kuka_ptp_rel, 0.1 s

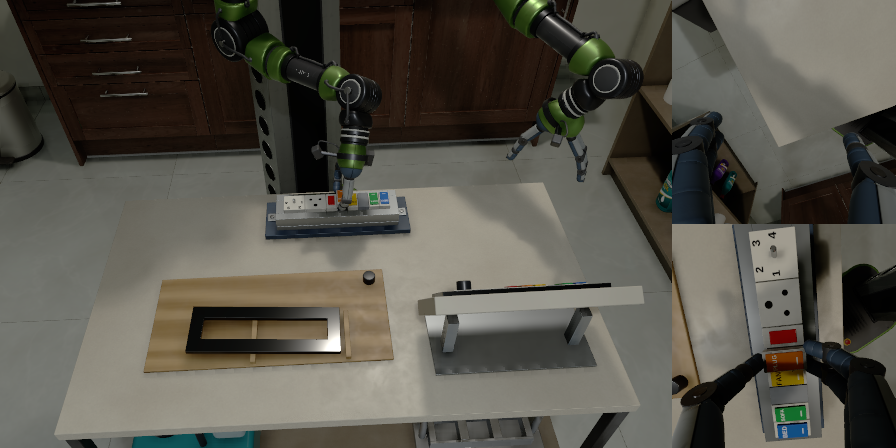R joints -17 -10 102 -37 -73 -130, 420 -198 877, -10 -15 -98, -85 53 1, 40, tips 0 -28 144, 12 29 146, -12 29 146. L joints -1 48 33 22 -114 35, 657 171 958, 0 0 -100, -86 -51 0, 126, tips 0 75 145, 12 -74 147, -12 -74 147. Torso joints 757. Base. Camera 1206 -717 1762, -59 37 -72, 55 83 -2

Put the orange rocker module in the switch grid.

R: PTP_REL {A1 0.09, A2 0.06, A3 -0.14, A4 0.03, A5 0.10, A6 -0.04}
R: GRIP(25.0)
L: PTP_REL {A1 0.00, A2 0.20, A3 -0.41, A4 -0.03, A5 0.18, A6 -0.07}
